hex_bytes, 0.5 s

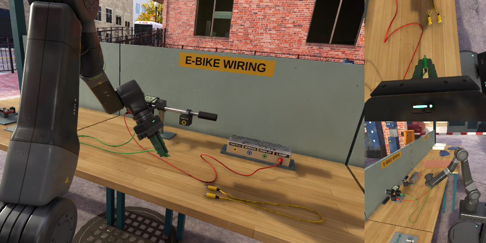R -37 329 701, 55 82 -18, -31 0 -95, 11. Base. Camera 1208, 3 30 96, 100 -9 0

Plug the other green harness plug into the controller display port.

B61675A73A666B7443FEF800800800
